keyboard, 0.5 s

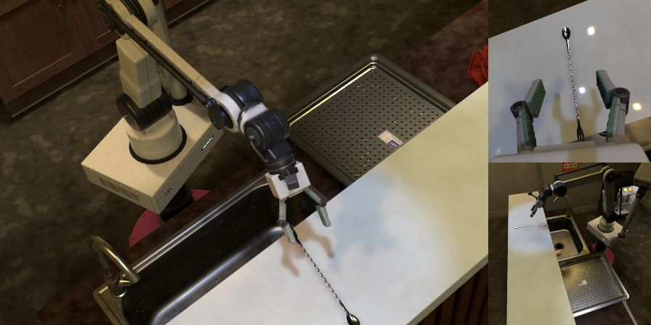R -37 1301 852, 28 78 -55, -89 0 -45, 74. Camera 1941, -11 77 63, 99 14 0

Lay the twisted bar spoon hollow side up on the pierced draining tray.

> d13 f63 s22 x44
